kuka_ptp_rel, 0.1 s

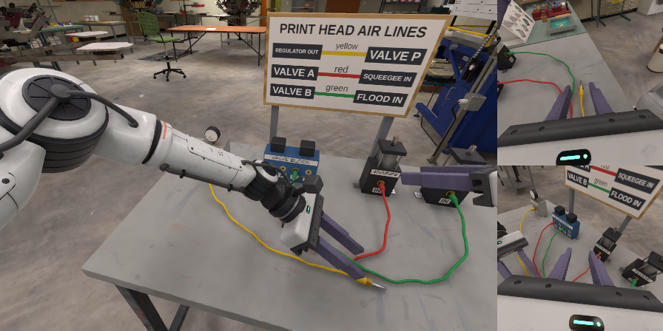R joints 102 88 -97 124 -101 40 17, 527 -302 210, 74 34 -57, 42 -91 0, 43. L joints 103 0 -133 77 17 35 -106, 423 -189 67, -23 -79 -57, -96 28 0, 45. Torso joints 367. Base. Camera 157 6 491, 80 6 -60, 7 -100 0

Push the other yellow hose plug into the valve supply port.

R: PTP_REL {A1 -0.01, A2 -0.02, A3 -0.01, A4 -0.07, A5 0.05, A6 -0.02, A7 -0.06}
L: PTP_REL {A1 -1.51, A2 -0.87, A3 0.12, A4 -1.14, A5 -0.31, A6 -0.49, A7 -0.23}
L: GRIP(24.9)
